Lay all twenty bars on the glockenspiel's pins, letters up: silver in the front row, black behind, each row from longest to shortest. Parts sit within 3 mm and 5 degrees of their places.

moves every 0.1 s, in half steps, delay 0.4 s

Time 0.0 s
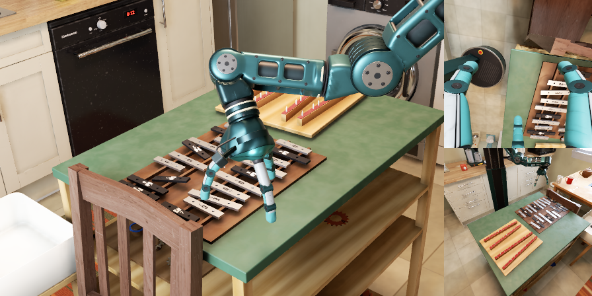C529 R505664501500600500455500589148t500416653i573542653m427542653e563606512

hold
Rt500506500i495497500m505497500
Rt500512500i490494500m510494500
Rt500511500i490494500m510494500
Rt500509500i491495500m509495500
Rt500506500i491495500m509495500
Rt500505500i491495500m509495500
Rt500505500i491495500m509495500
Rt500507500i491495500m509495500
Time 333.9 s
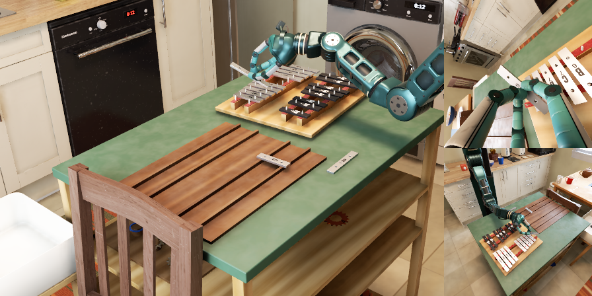C529 R515669673426564523562577487011t500510642i513508652m485508652e609668606

R535522551492516479500
R524524533495512485500
R514520518497508489500
hold
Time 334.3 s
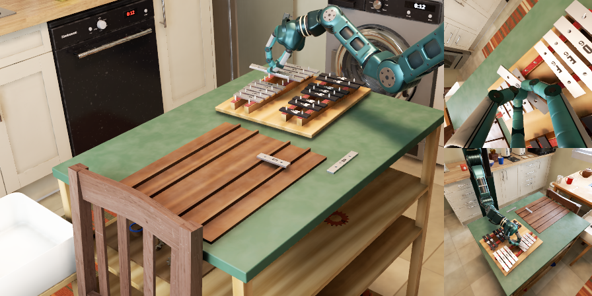C529 R527674691449583521579555472011t500510642i513508652m485508652e606656622

hold
hold
hold
R501502501500516500500
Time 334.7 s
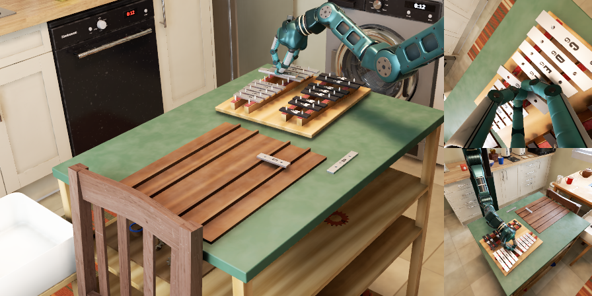C529 R534679700462590520582543462011t500510642i513508652m485508652e605651627

R503502503500530500500
R500502500501522501500
R500504500
R501508499
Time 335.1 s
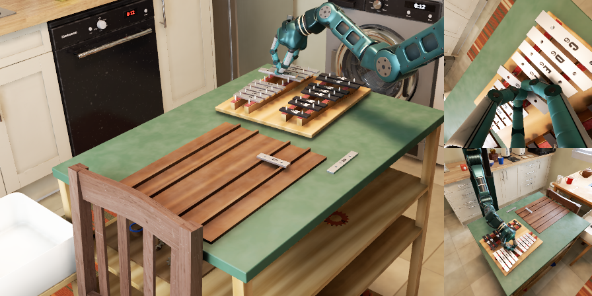C529 R534679700463590521581543461011t500510642i513508652m485508652e604650627

R501508501
R500510500
R500510500
R500512500
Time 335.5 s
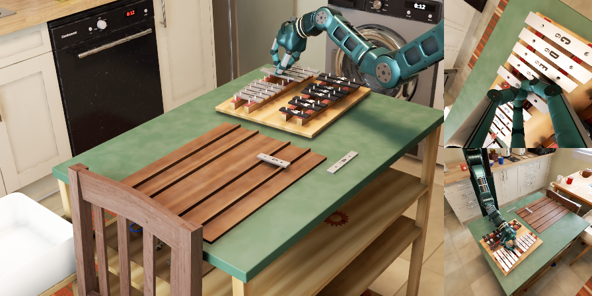C529 R534680700465590526575544451011t500510642i513508652m485508652e604653624

R500512500
hold
R500502500
hold
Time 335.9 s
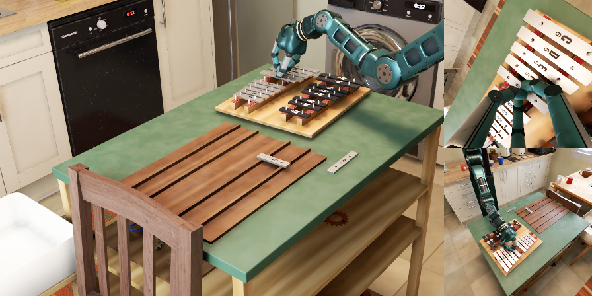C529 R534682700465590526575544451011t500510642i513508652m485508652e604654623

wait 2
Rt500495503i478488485m522487485
Rt500487506i489494493m512493493
Rt500472511i502501499m499500499
Rt500473508i507504500m494503500
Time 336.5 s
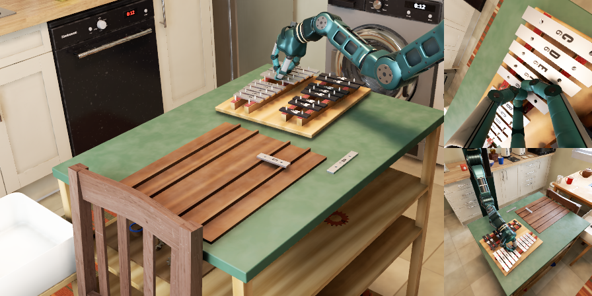C529 R534684700465590526575544451011t500510642i513508652m485508652e604654623

Rt500479505i508505501m493504501
Rt500490501
Rt500496499i503502500m498501500
Rt500499499i502501501
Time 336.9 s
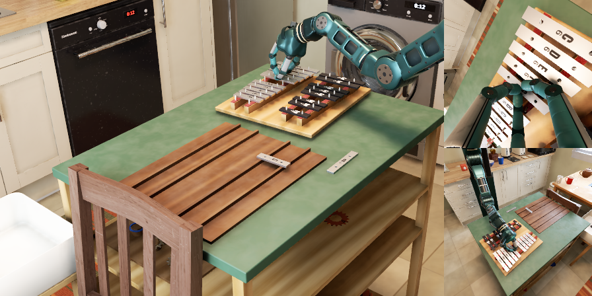C529 R534684700465590526575544451011t500491651i514508651m485509652e604654623

hold
hold
R501492499
R501478496i502501501
R506466478499496499500i501500500
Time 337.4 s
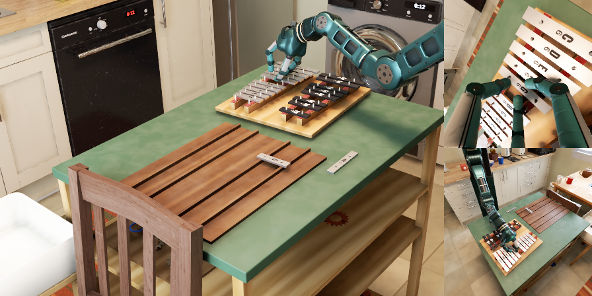C529 R534684700465590526575544451030t500477652i520511652m480512652e604654623

R513462453499490499500
R521472422499480499500i499500500
R527484401499472499500
R531494388499464499500
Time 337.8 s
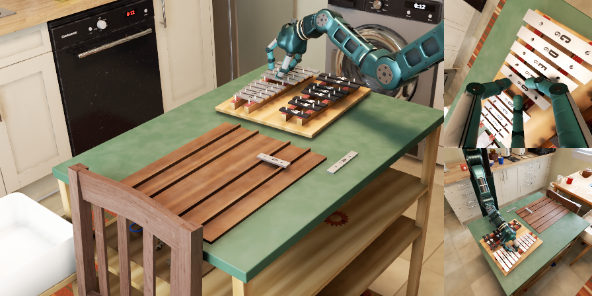C529 R534680699465590526576544451030t500477652i521512653m480512652e604654623

R534498382500458497500
R534500382498454496500
R534502382497450497500
R534502382497448497500
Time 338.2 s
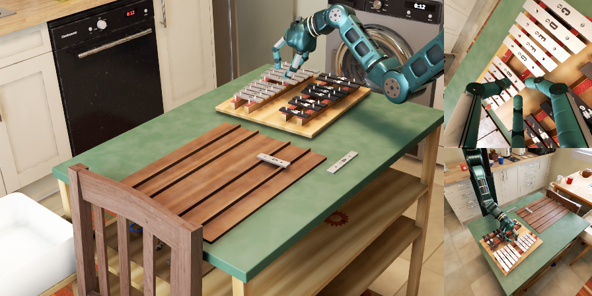C529 R539675681462590520583543464030t500477653i520512653m480512652e608661617

R532500381497446497500
R532500381497446497500
R532500381498446496500
R532500381497448494500
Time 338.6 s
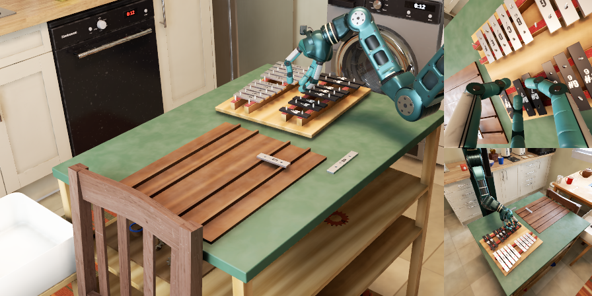C529 R547675655459591507591541494030t500477653i520512653m480512652e615669608

R532500381496448496500
R532502381497450497500
R532506381497454497500
R530514387497460497500
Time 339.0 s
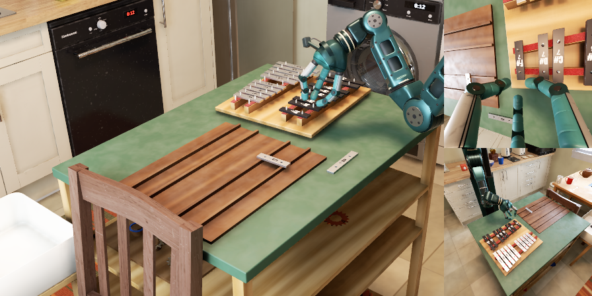C529 R554675629462592491587539529030t500477653i520512653m480512652e619673601

R527526395497464497500
R523538415497472497500
R515550441497482497500
R508552467499490499500
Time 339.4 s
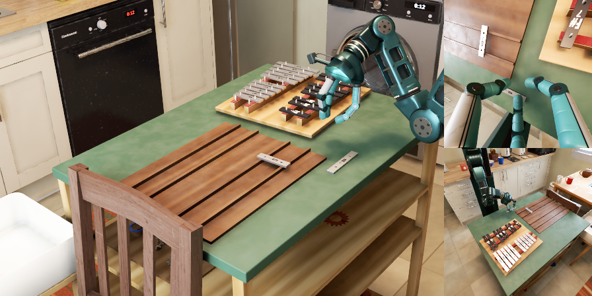C529 R561676604469593479573538557030t500477653i520512653m480512652e621677593

R505544486
R503528497
R500512500
hold
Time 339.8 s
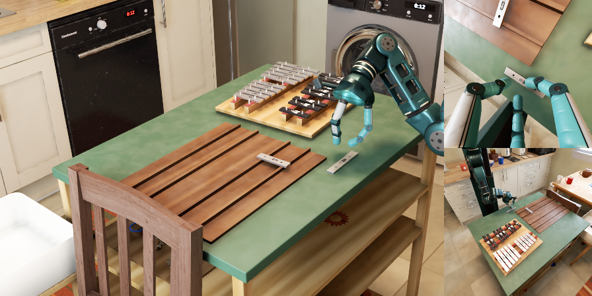C529 R565685587475593473563537568030t500477653i520512653m480512652e628680582

hold
R497514500499496501500
R496526502499494501500
R497526500
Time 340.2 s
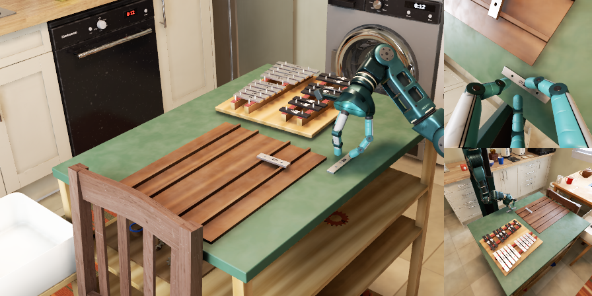C529 R566690586475593473562537569030t500477653i520512653m480512652e631681579

R500520500
hold
R500504500
hold
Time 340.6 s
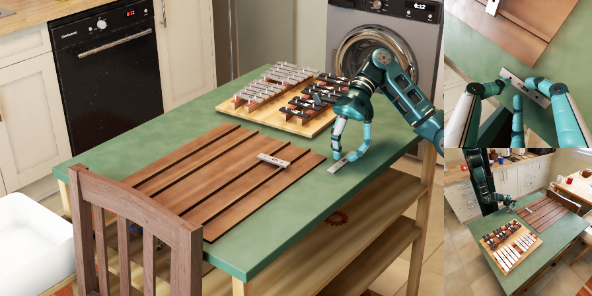C529 R565694586475593471560538570030t500477653i520512653m480512652e632681578

hold
Rt500503500i498499500m502499500
Rt500505500i496497500m503498500
Rt500505500
R500500500t500505500i496497500m504498500
Rt500505500i496497500m504498500
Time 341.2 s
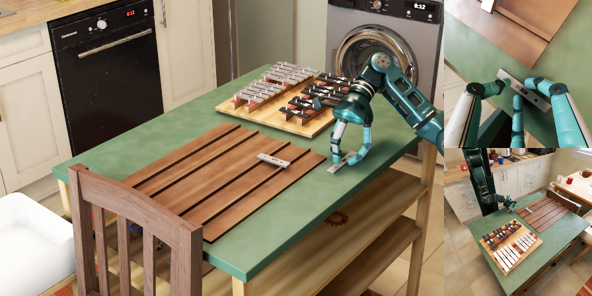C529 R565695586475593471560538570029t500477652i520511652m480512652e633681577

Rt500505500i495497500
Rt500505500i500500499m499500500
Rt500505500i501500499
Rt500505500
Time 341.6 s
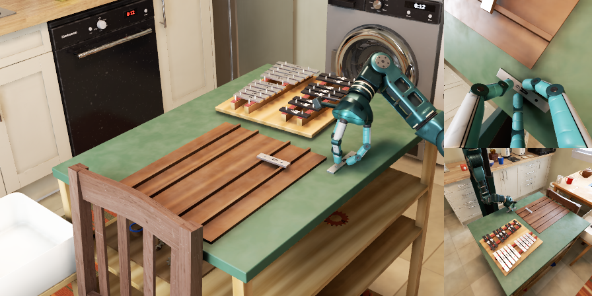C529 R565696586475593471560538570020t500483653i515509653m483510652e633681577

Rt500505500
Rt500505500
Rt500502499i497498499m503498499
Rt500504497i493496497m507496497
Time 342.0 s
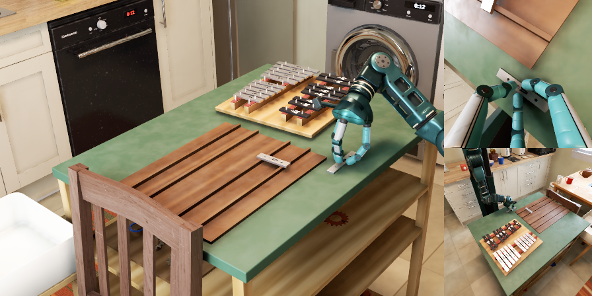C529 R565695586475593471560538570015t500489653i515509652m483510652e633681577

Rm507496497
Rt500504498i493496497m507496497
Rt500503499i492495497m508495497
Rt500503499i491495496m509495496
